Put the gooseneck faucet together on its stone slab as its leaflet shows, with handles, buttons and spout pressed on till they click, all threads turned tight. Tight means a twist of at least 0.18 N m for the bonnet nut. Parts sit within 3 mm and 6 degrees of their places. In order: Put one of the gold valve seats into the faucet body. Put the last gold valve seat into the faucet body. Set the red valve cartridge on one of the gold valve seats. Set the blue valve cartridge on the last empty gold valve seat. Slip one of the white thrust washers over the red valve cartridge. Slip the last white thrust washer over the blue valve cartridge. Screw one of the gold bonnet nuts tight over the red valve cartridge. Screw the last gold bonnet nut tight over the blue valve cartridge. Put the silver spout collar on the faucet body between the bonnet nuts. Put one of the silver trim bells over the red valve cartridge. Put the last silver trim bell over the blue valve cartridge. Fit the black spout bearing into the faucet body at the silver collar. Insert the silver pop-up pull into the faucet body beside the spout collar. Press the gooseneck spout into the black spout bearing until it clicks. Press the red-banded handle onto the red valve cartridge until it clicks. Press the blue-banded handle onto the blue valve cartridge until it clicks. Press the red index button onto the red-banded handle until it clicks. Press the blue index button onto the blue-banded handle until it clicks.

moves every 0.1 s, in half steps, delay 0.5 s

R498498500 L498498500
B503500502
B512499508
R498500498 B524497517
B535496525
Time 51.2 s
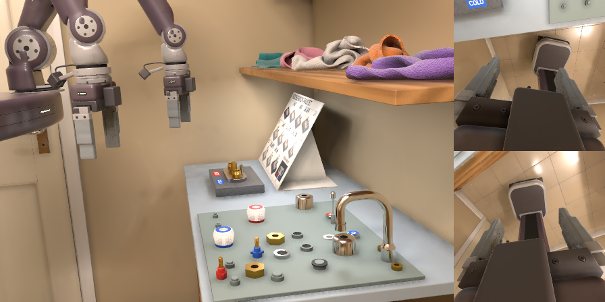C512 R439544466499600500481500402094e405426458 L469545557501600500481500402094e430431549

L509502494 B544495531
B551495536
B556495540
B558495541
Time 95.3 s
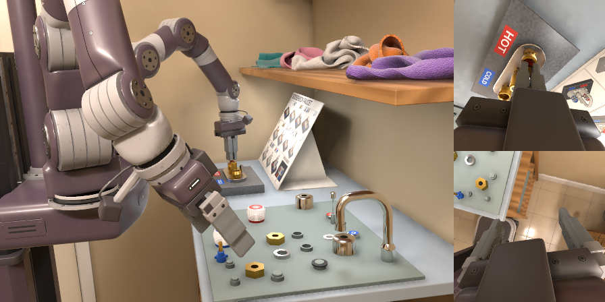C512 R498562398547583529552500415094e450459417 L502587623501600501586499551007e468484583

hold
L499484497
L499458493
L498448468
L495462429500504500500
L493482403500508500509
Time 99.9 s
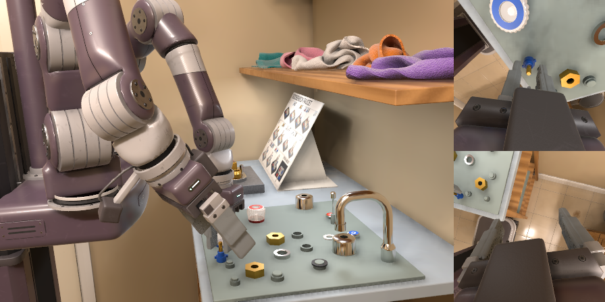C512 R498562397547583529552500415094e450459417 L494597466500600500586500449029e467482493

hold
hold
hold
L499468502
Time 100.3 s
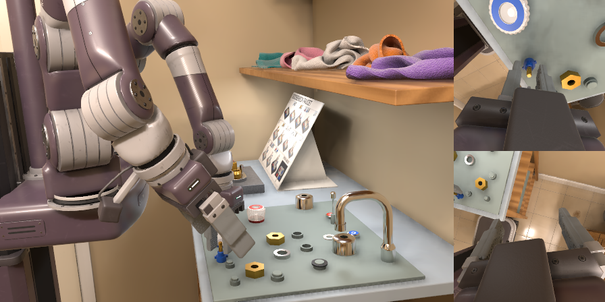C512 R498562397547583529552500415094e450459417 L494597466500600500586500449020e468482493

L499440506
L501434538
L505442573500502500500
L507458597
L509476606
L509488609
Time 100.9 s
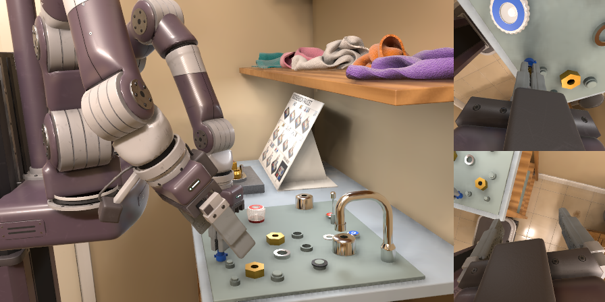C512 R498562397547583529552500415094e450459417 L494595466500600500586499449007e467480494

L509492611
L507492610502502501500
Re499500502 L507494610e506484552
Re498500504 L507496610e507486550
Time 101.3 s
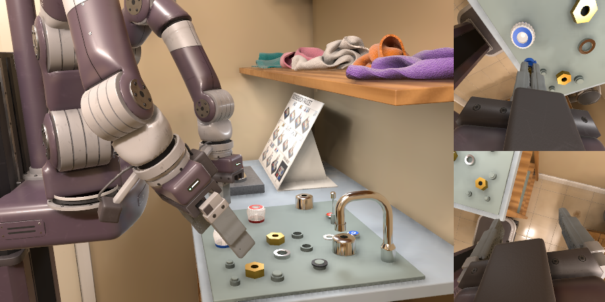C512 R498562397547583529552500415094e450459417 L495583479501600498585499448007e463470506

L509494611
L509494611504502500500
L509494611
L509494609
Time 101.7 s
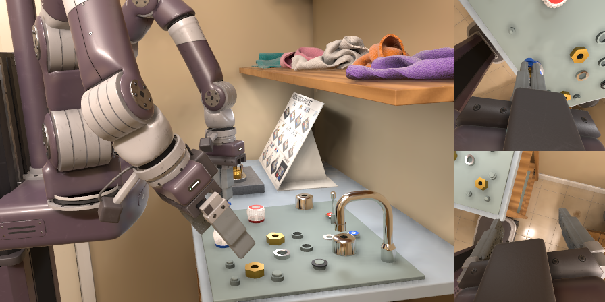C512 R498562397547583529552500415094e450459417 L498581503500600498585499447007e462466519

L509494611
L509494611
L509494611503502499500
L509494611
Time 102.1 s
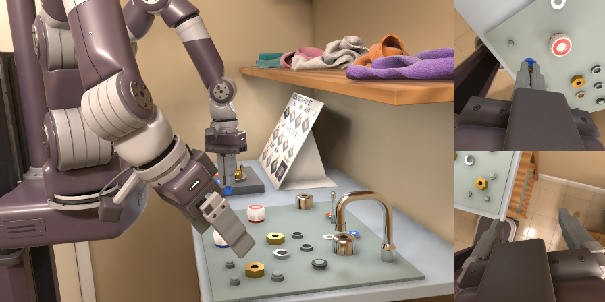C512 R498562397547583529552500415094e450459417 L500580527500600499585499447007e463463531

L509494611
L509494611
L509496611502502501500
L509500611
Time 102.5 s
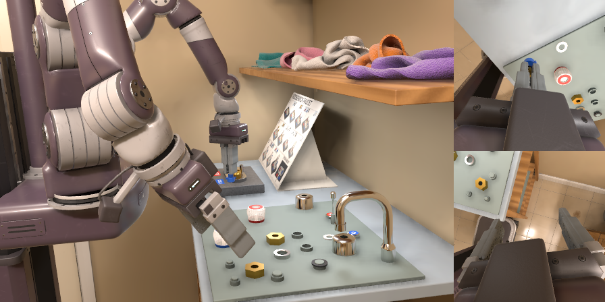C512 R498562397547583529552500415094e450459417 L502578553500600499584499446007e463464546

L508508604
L505520576
L503526544
L501518521
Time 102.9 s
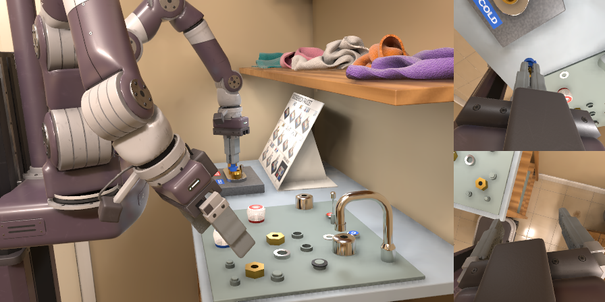C512 R498562398547583529552500415094e450459417 L504577574500600500584499446007e464466554

hold
hold
hold
L497502501
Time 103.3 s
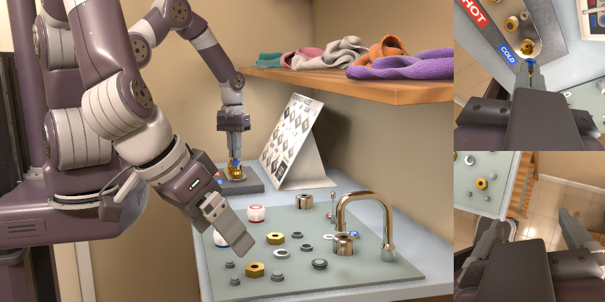C512 R498562398547583529552500415094e450459417 L505580596500600500583500445007e468473567

L497506501
L498510499
L498516499
L500518500
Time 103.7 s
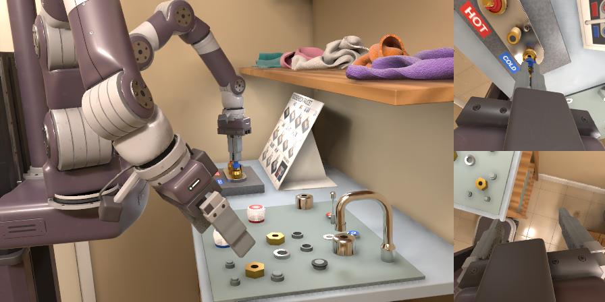C512 R498562398547583529552500415094e450459417 L506582597500600501584500445007e468474568

L500518500
L498512499
hold
hold
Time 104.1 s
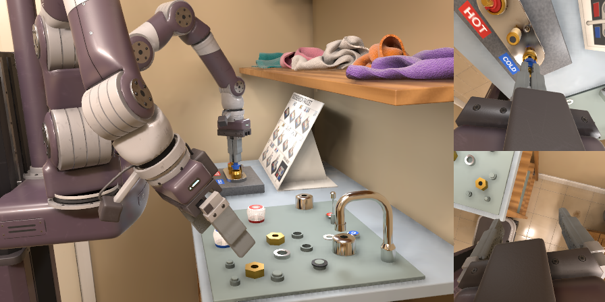C512 R498562398547583529552500415094e450459417 L505583597500600501584500445007e469475568

hold
hold
L498498499500500500513
hold
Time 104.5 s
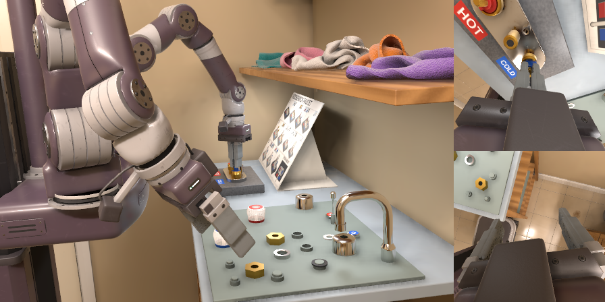C512 R498562398547583529552500415094e450459417 L506587597500600501584500445007e470477569

hold
hold
L498484499
L498456499498498499500
L504446478498494499500
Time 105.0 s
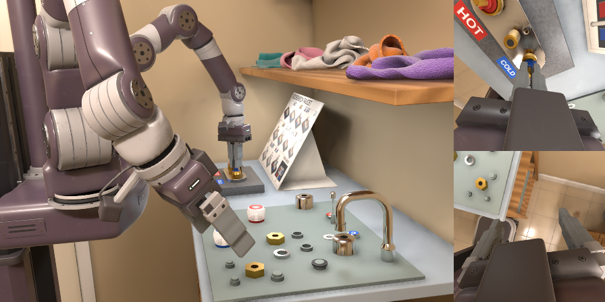C512 R498562398547583529552500415094e450459417 L506587597500600501584500445019e470477569

L514456440500492500500
L522478413502494501522
L525502403500496500500
L524520400498496499500
